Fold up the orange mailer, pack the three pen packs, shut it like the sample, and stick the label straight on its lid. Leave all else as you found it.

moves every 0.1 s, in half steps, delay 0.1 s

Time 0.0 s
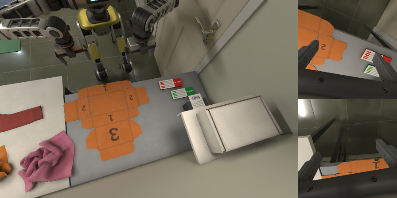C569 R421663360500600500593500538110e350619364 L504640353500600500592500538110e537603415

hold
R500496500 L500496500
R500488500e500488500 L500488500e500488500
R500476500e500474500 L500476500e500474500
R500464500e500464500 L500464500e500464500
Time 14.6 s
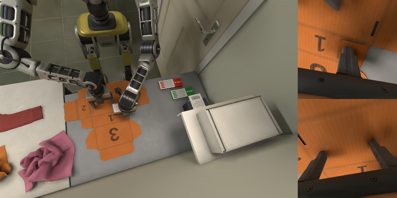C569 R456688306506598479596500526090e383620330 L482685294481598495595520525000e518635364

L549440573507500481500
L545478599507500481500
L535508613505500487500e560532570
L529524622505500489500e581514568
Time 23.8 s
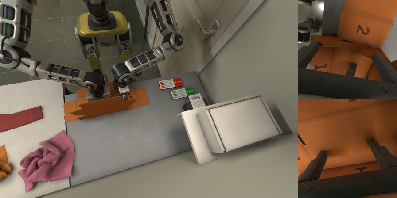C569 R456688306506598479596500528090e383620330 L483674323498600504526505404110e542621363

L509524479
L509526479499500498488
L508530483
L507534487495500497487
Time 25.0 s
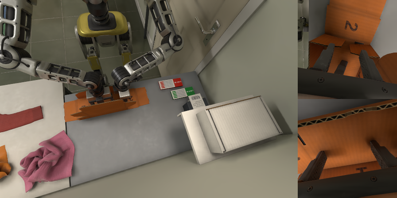C569 R456688306506598479596500528090e383620330 L485674316499600500526500403052e541620361

hold
hold
R487482503502504500490 L501540506500500498495
R473442508500506500460e467470492 L501542504497500497489
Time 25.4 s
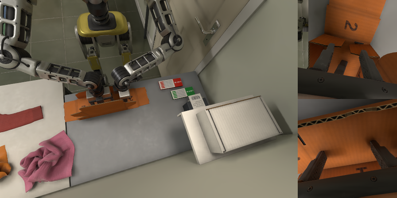C569 R456688306506598479596500528090e383620330 L484674316500600500526500403052e540620361

R456414514496504499460 L503540505493502496500
R435422532494502499463 L503540507494502499500
R419446540492502498500
R407468544492502498486 L504538511502500499500
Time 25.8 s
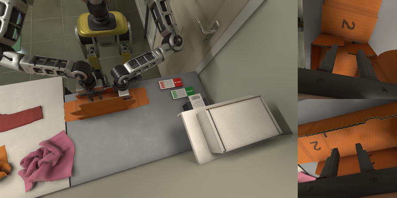C569 R446674311506597477597500525020e372613330 L484675315501600493524493403039e541620362

R405494547492500498500
R413520545494500499495
R436554528496500499500
R463578501e475510529
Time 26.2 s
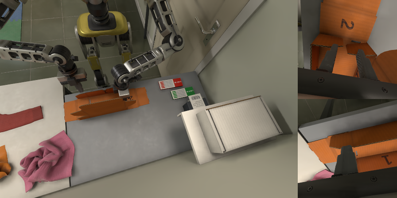C569 R427671321508595471597500525000e351609340 L484675314501600492524492403039e542620362

R485562470507500497500e497502505
R502528447514500493500
R523506438517500490500
R540500442517498490500
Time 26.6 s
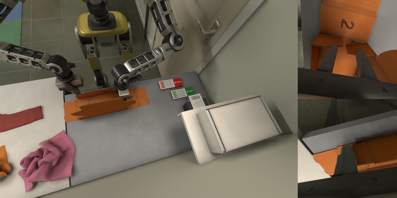C569 R422683316510596475597496525000e349610343 L484675314501600492524492403039e542620362

R554498455515498489500
R565500476513498489500 L503538513
R567504501514498491500
R561510520516498493500
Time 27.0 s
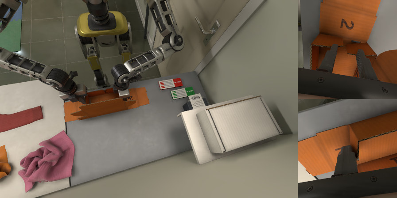C569 R433683308518597486596486525000e357611337 L484675314501600491524492403039e542620362

R547514536514498495500
R533516545511500498500e518512494
R518514535506500499500
R505510512500500500500
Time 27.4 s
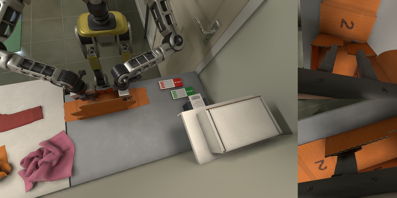C569 R443685315522597496595480524000e363614335 L484675314501600491524491403039e542620362

R496502474494500499500
R484494439487502495500
R451484412483506486500
R417480409481508477500
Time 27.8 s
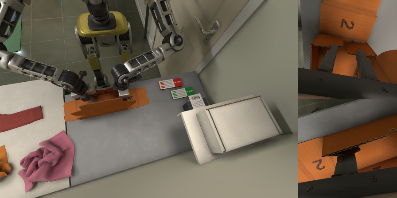C569 R443685310524597491595479524000e363614335 L484675314500600492524492403039e542620362

R397488412476508472500
R401500415473510467500e427474557
R443514411478512464500
R490520411482512465500
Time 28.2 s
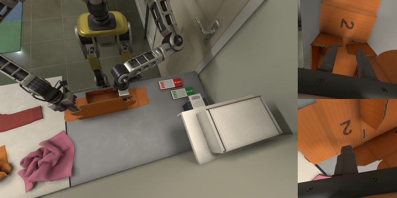C569 R423682292541587473590464523000e346608346 L484675314501600491524492403039e542620362

R532518444488510474500
R548512487493506486500
R543504527500500500500
R525500551505496512500
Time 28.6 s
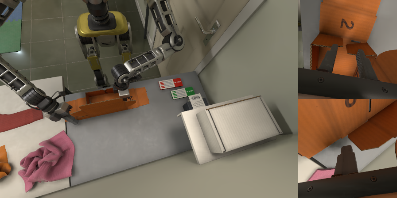C569 R426685280555575462584450522000e348613346 L484675314501600491524492403039e542620362

R528494566512492519500
R533490567515490524500
R544486558516490528500
R553490545515492530500e549502456
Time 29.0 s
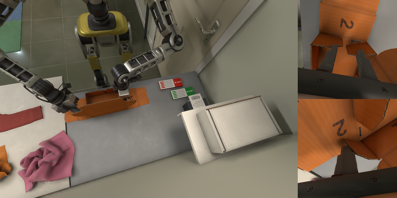C569 R430684293546583469589459523000e348613346 L484675314501600491524491403039e542620362

R562498527512494527500
R565506505508496520500
R561514486
R552516471
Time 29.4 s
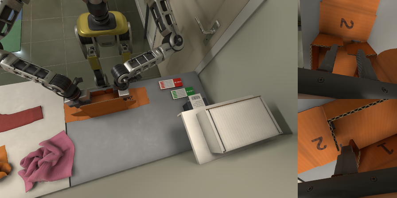C569 R442683299530593478594475524000e361615336 L484675314501600491524491403039e542620362

R534514471
R516508485500500500500
R489490522501500506500
R465466551499500512500
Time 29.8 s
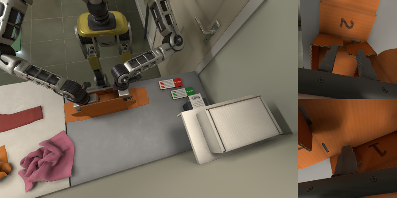C569 R450685295529593479594476524000e369617333 L484675314500600491524491403039e542620362

R452440548496500516500
R441428525494500517500e454454504
R415454496494500517500e443452513
R389494476496500516500
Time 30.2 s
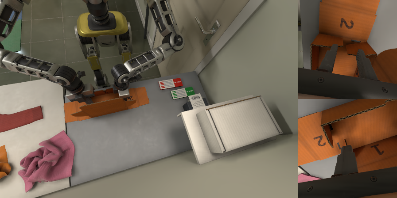C569 R441673303519595476596487525000e361611334 L484675314500600491524491403039e542620362

R379524463499500514500
R382538458502500511500
R387546455502500509500
R395544457500500508500
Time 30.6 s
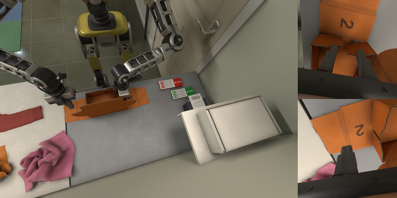C569 R416676297510596475597497525000e348605342 L484675314500600491524491403039e542620362

R435528472
R478512491
hold
hold
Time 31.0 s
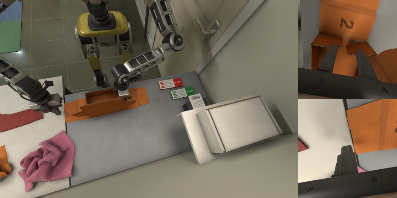C569 R401682291507596475597500525000e344604346 L484675314501600491524491403039e542620362

hold
hold
R503502497
hold
R503502497
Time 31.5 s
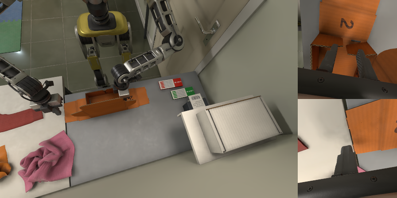C569 R402682291507596474597500525000e344604346 L484675314500600491524491403039e542620362

hold
hold
R501526494502498500500
R502548490
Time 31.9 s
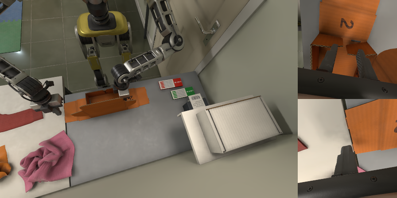C569 R402682291507596474597500525000e344604346 L484675314500600491524491403039e542620362

R502540492
R505518497
R508506500e506498493
R514502501
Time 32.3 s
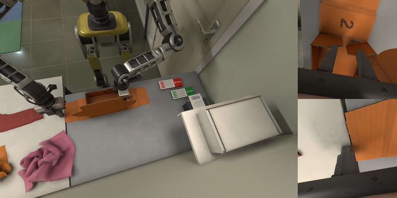C569 R403689290507597475597500526000e347608344 L484675314500600491524491403039e542620362

R514486501
R514470501
R522458503500498498500
R532452505
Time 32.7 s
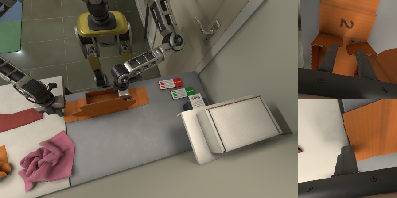C569 R404685291505597475597501525000e347606344 L484675314501600491524491403039e542620362

R545454511
R553464512
R558488514502500490500
R555516513506500485500
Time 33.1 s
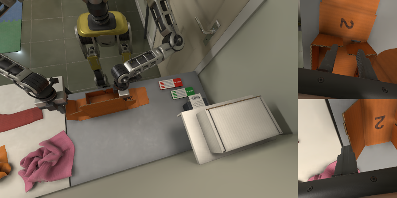C569 R411675293506597475597501526000e348604342 L484675314501600491524491403039e542620362

R537548509505498487500
R516576504
R502596499503502507500
R506564493497502512500e530524485
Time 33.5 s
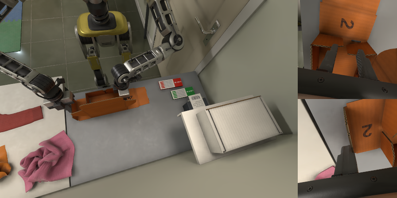C569 R417682294513596476596494527000e350607341 L484675314500600491525491403039e541620362

R510534500498500510500 L505538514
R514506501
R514488501
R518470502
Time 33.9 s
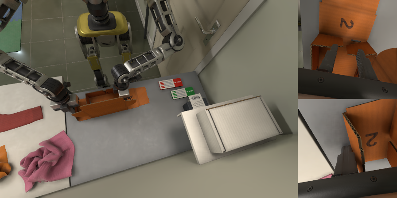C569 R418688294506597475597500526000e354611339 L484675314501600491524491403039e542620362

R523460505498500491500
R529458507495500485500
R533462508495500476500
R535466508494500472512
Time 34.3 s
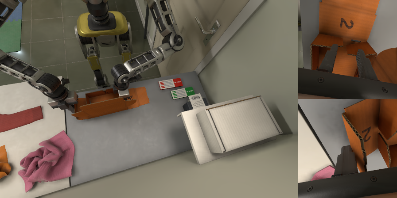C569 R420680295511595472597496526000e352608339 L484675314501600491524491403039e542620362

R533464508495500470500
R533460508494500472524
R541466510494502474500
R551474512493504476512
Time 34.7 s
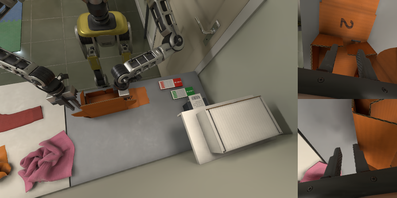C569 R426673297528591469595480526024e347607343 L484675314501600491524491403039e542620362

R560496514493504478500
R564518515494504482510
R549534509486504499500e533538489
R529540499476506515500
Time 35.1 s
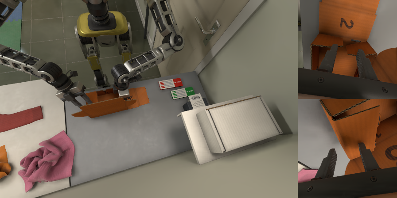C569 R439672300541583462591467524045e349611344 L484675314501600491524491403039e542620362

R512538491472506522500
R502532484472504524492
R494528480471502526500
R493528478474502525481
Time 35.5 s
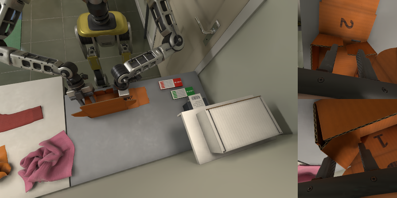C569 R442678299528579446595484526044e357620342 L484675314500600491524491403039e542620362

R495528478484502517500
R496526481494500509492
R491520486
R493518488501500502490
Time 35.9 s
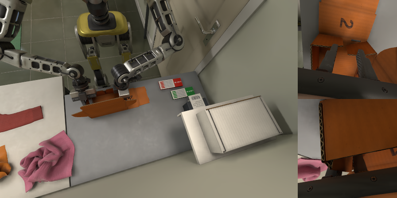C569 R440683296518574435596500527019e362624342 L484675314501600491525491403039e542620362

R492514490501502502491
R498510491502502500494
hold
R498510491
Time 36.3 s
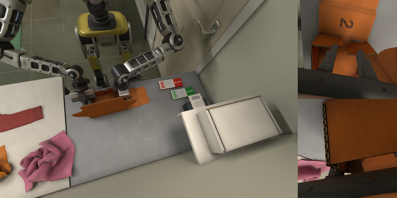C569 R439683295518574436596500527010e361624342 L484675314501600491525491403039e542620362

hold
R500512492
R499520494
R499530494
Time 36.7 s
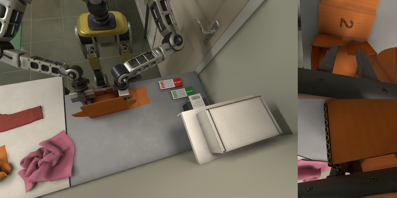C569 R439684295518574436596500527009e361623342 L484675314501600491525491403039e542620362

R499536494
R499542494
R499544494
R499544494504502501504
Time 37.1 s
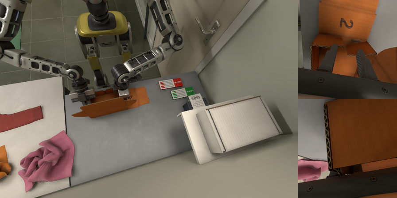C569 R439684295519573434596500527009e361624343 L484675314501600491524491403039e541620362

hold
R499544494
R498534491
R498534491
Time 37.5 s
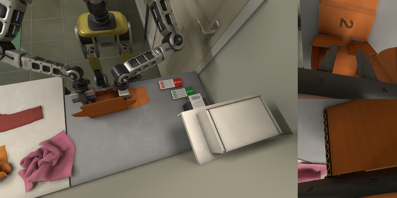C569 R439686296518575437596499527013e361624342 L484675314501600491524491403039e542620362

Re510510500
hold
hold
hold
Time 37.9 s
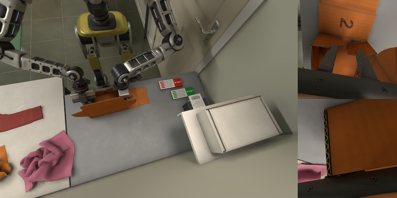C569 R439686296518576438596499527013e362623341 L484675314501600491524491403039e542620362

R498522489494502501496 L509500514509492498500
R498514489 L516468518506482499494
L529466517499462504500e531488516
R498512491 L541484518495442505493
